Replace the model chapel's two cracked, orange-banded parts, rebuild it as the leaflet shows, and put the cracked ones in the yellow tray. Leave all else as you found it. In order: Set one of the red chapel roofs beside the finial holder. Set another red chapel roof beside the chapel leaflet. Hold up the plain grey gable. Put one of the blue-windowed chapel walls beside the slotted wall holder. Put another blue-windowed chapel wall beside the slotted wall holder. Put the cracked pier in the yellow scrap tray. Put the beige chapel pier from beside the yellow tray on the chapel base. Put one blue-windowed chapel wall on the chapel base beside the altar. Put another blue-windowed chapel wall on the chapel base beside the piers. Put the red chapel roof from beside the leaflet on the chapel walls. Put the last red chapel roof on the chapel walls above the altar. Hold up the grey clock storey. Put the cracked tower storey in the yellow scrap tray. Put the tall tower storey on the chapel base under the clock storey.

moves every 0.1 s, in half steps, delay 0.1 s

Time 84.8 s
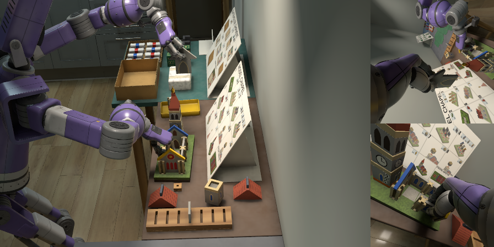C534 R462772599501600500600499490009t515531625i525555625m507556626r491534567e438703529 L483697645564577497505500600001t516462624i523446625m509446625r491466565e388679685

R498460499i500512500m500512500r500504500
R500450500t500497500i499509501m500508500r499504500
R503434497r499503500
R507422492499498502500
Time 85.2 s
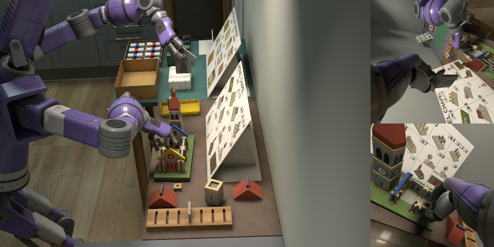C534 R462762599502600500600498490027t515525624i524567626m507567625r490539566e437699527 L483697645564577497505500600001t516462624i523446625m509446625r491466565e388679685

R516410482t500501500
R526412470500498500500
R540420454500496500500
R549436436
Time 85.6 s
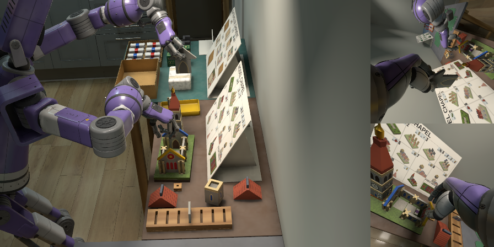C534 R468744593501600500600499493027t515526624i524568626m507568625r490540567e432694520 L483697645564577497505500600001t516462624i523446625m509446625r491466565e388679685

R554458421
R557478411500498500500
R552496407500496500500
R548510402
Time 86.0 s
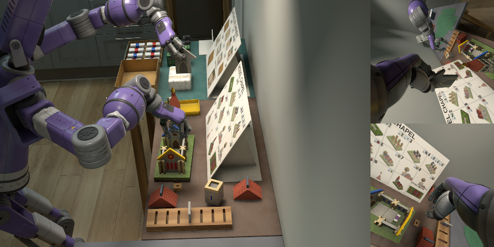C534 R479739576500600500600500495027t515526624i524568626m507568625r490540567e422695508 L483697645564577497505500600001t516462624i523446625m509446625r491466565e388679685

R539522403500498500500
R535530402500498500500
R527538401
R519544405501498498500e449514469
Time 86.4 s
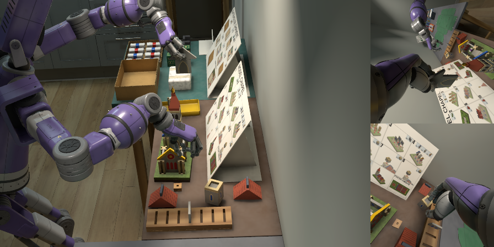C534 R485743558500600500600500496027t515526624i524568626m507568625r490540567e413697501 L483697645564577497505500600001t516462624i523446625m509446625r491466565e388679685

R510552407e448516471 Le499496497
R503560411500496500500e451516474
R498556426
R491566436
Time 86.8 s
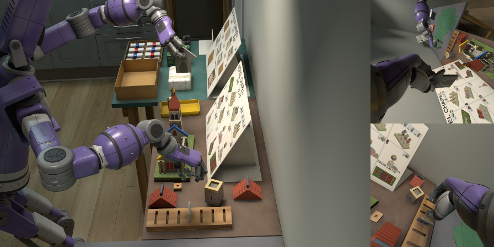C534 R487754540500600500600500498027t515526624i524568626m507568625r490540567e403699496 L483696645564577497505500600001t516462624i523446625m509446625r491466565e388678685

R492556464500498500500
R495554482
R498544493
R499532497
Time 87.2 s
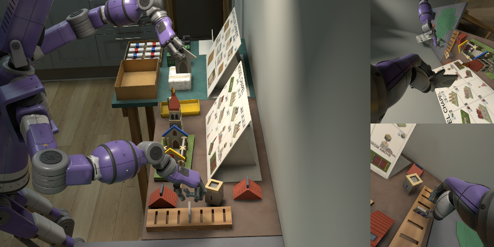C534 R486767533500600500600500500027t515526624i524568626m507568625r490540567e399700494 L483697645564577497505500600001t516462624i523446625m509446625r491466565e388678685

R500516500
hold
hold
hold
R500512500t500505500i500494500m500495500
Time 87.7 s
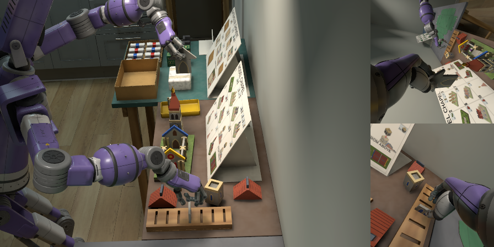C534 R486769533500600500600500499027t515526624i524568626m507568625r490540567e400700494 L483697645564577497505500600001t516462624i523446625m509446625r491466565e388678685

R501524498498500499500
R501534498i500494500m500495500
R500534500t500504500i500493500m500495500
R500530500i500494500m500495500
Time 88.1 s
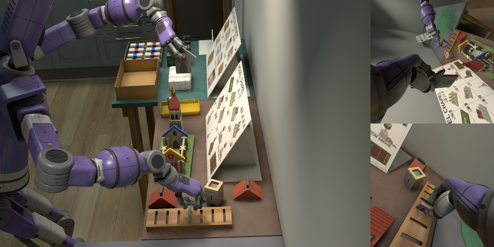C534 R486775532500600499600500500015t515531624i524560626m507562625r490540567e402700495 L483697645564577497505499600001t516462624i523446625m509446625r491466565e388678685

R500522500t500504500i500493499m500495500
R500512500t500504500i500493499m500495500
R500506500t500504500m500495500
R500502500t500499500i499500500m500495500
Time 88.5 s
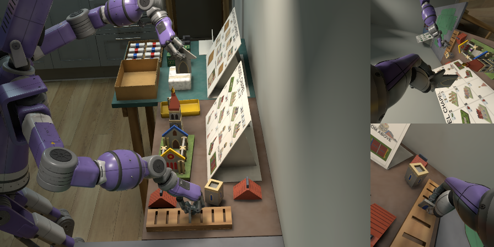C534 R486778532500600500600500499006t515534625i524554626m507556625r490540567e403700495 L483697645564577497505499600001t516462624i523446625m509446625r491466565e388678685

Rt500505499i499497499m499498499r500501499
Rt501516494i498493497m499495496r500501498
Rt503526489i497488495m499491494r500500497
Rt503528488i496486494m499489494r500500497
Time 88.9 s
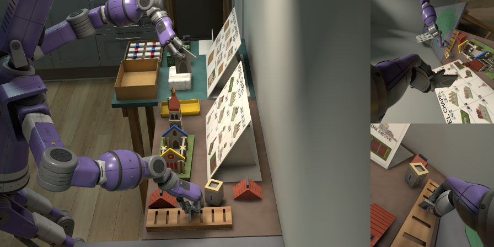C534 R486778532500600499600500499002t515536624i524553625m506553624r490541565e403700496 L483697645564577497505500600001t516462624i523446625m509446625r491466565e388678685

Rt503526489r500500497
Rm499488494r501496500
Rr501496500
hold
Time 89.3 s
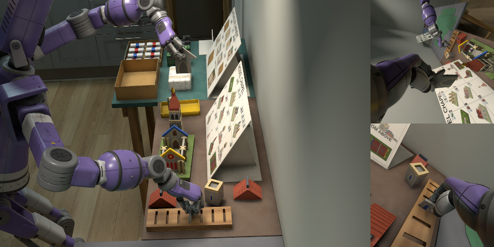C534 R486778532500600500600500499001t515537624i522553625m506553625r490537563e403700496 L483697645564577497505500600001t516462624i523446625m509446625r491466565e388678685

Rr500497502
hold
Rr500498503
hold
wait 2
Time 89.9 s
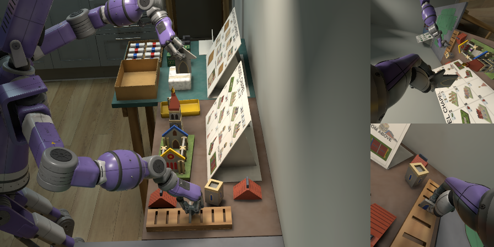C534 R486778532500600500600500499001t515537624i522553625m506553625r491534566e403700496 L483697645564577497505500600001t516462624i523446625m509446625r491466565e388678685

hold
R500490500
R500478500
R500464500
R497454501e482502490
R496440511e484504491
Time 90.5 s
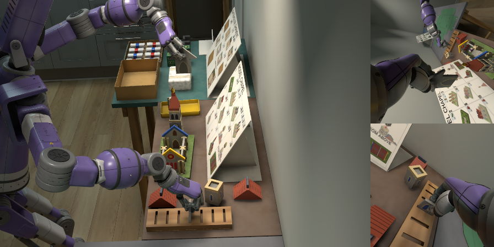C534 R486773532500600499600500499001t515537624i522553625m506553625r491534566e401700494 L483697645564577497505500600001t516462624i523446625m509446625r491466565e388678685

R493426529e489502494
R487420548500502500500e498500499
R482422565
R479424581500502500500
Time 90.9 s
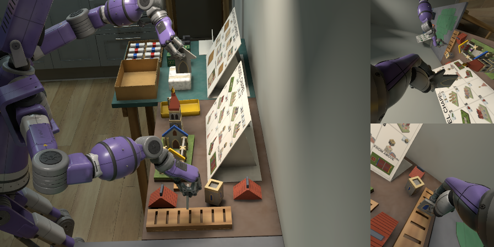C534 R484759539500600500600499498001t515537624i522553625m506553625r491534566e400700494 L483697645564577497505500600001t516462624i523446625m509446625r491466565e388678685

R476430589501502498500
R475440593
R473448599498502499500
R472458602
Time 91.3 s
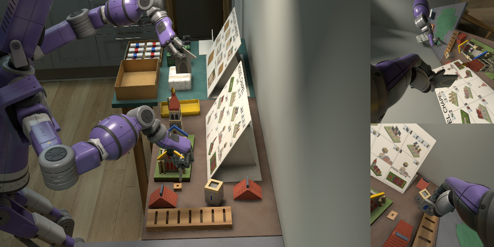C534 R479745557502600500600498497001t515537624i522553626m506553625r491534566e409698499 L483697645564577497505499600001t516462624i523446625m509446625r491466565e388678685

R473468607500502500500
R470478610
R470488610500502500500e578474571
R470498608e575474580
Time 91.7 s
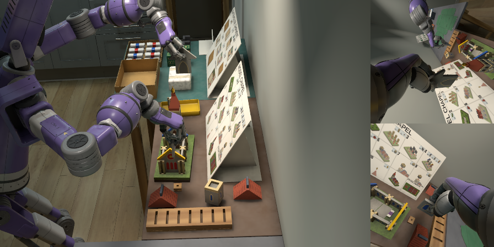C534 R474739577502600499600498496001t515537624i522553626m506553625r491534566e420696507 L483697645564577497505499600001t516462624i523446625m509446625r491466565e388678685

R472506611500502500500e573478588
R471524606500502500500e567490594
R473530600e557492598
R475540586500502500500e547502592
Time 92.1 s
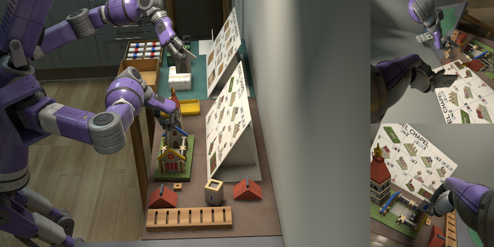C534 R468740599503600499600497494001t515537624i522553626m506553625r491534566e435691525 L483696645564577497505499600001t516462624i523446625m509446625r491466565e388678685

R480540571e534512578
R483542553
R490540532501500498500
R495536515
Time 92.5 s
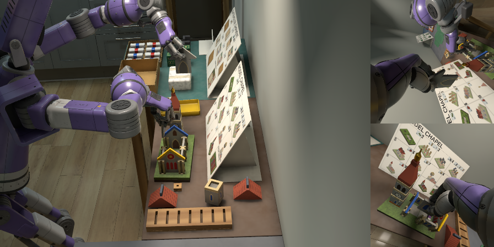C534 R463750615503600499600497493001t515537624i522553626m506553625r491534566e444694543 L483697646564577497505499600001t516462624i523446625m509446625r491466565e388678685

R498530506
R500518500
hold
hold
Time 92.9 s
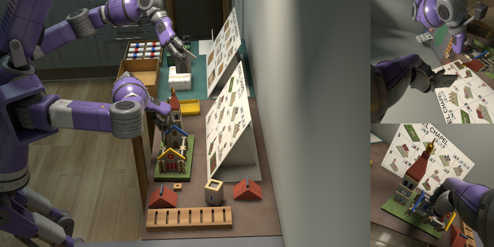C534 R463755616503600499600496493001t515537624i522553626m506553625r491534566e444696544 L483697645564577497505499600001t516462624i523446625m509446625r491466565e388678685

hold
R498506499503500499500
R499512497503498497500
R499516497503498497500
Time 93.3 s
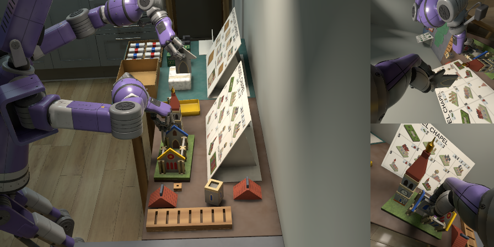C534 R463756616504600500600496494001t515537624i522553626m506553625r491534566e444697543 L483697645564577497505500600001t516462624i523446625m509446625r491466565e388678685

R501514498
R500512500501500498500
R500510500501500498500
R500508500
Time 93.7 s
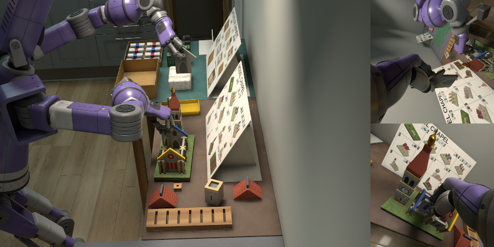C534 R463759616506600501600494494001t515537624i522553626m506553625r491534566e444698543 L483697645564577497505500600001t516462624i523446625m509446625r491466565e388678685

R500508500
R500508500
R500508500
hold
